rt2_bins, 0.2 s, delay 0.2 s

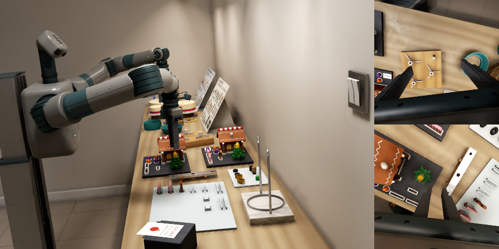R 539 -105 137, 0 0 -100, 29 -96 0, 26. L 553 450 226, 0 0 -100, -28 96 0, 128. Base. Camera 411 -1873 643, 10 97 -23, 99 -13 -8

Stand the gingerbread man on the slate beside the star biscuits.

0 127 109 127 129 127 157 203 128 128 128 128 128 128 0 128 128 128
